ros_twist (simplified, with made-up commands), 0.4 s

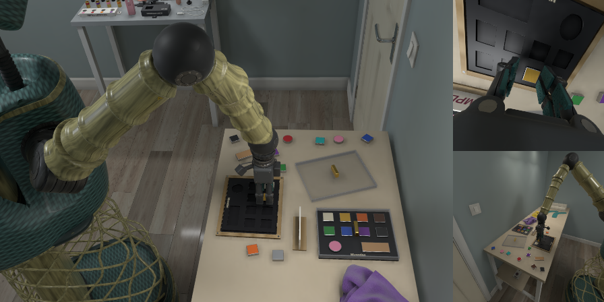R 591 -360 47, -1 0 -100, 57 82 0, 45. Base. Camera 133 -1164 1136, 28 66 -69, 88 -47 -9

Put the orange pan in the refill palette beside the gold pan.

twist: {linear: {x: -0.153, y: -0.162, z: 0.026}, angular: {x: 0.00, y: -0.01, z: 0.30}}
gripper: {position: 0.044}
cmd_vel: {linear: {x: 0.000, y: 0.000}, angular: {z: 0.000}}
